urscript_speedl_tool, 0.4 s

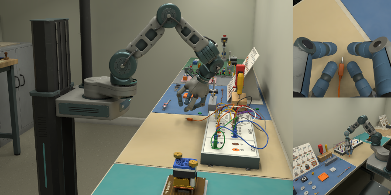R 188 456 1661, -36 85 39, 93 38 3, 32, tips 0 -25 158, 26 0 157, 0 26 158, -26 0 157. Base. Camera 525, 0 24 97, 100 -1 0

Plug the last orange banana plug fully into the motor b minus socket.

speedl(in_tool([-0.039, 0.029, -0.001, -0.38, 0.21, 0.20]), a=5)
rq_move(204)
set_thumb([0.000, 0.000, 0.000])
set_index([0.000, 0.000, 0.000])
set_middle([0.000, 0.000, 0.000])
set_ring([0.000, 0.000, 0.000])
set_base([0.000, 0.000, 0.000])
